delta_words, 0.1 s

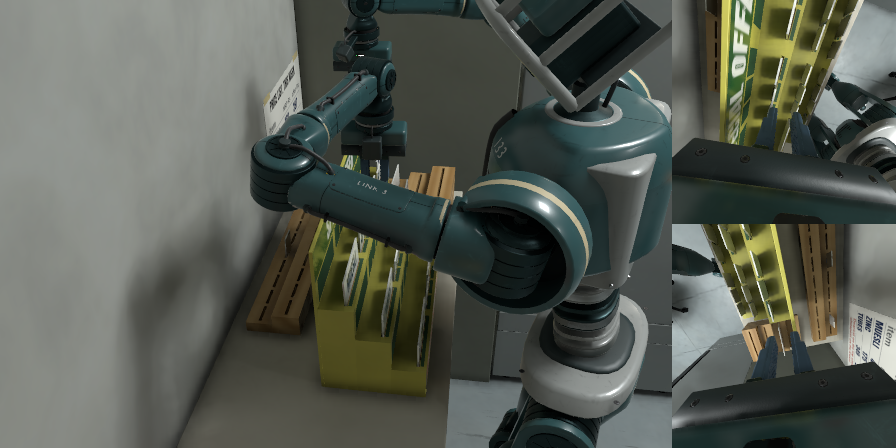R 26 572 1293, 0 100 0, -98 0 19, 20. L 36 635 1063, 0 100 0, 99 0 -14, 20. Base. Camera 922, -3 56 83, 100 6 0

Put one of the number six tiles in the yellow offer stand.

R right 0 L right 37 up 41 near 6 ccw 4 B500500500
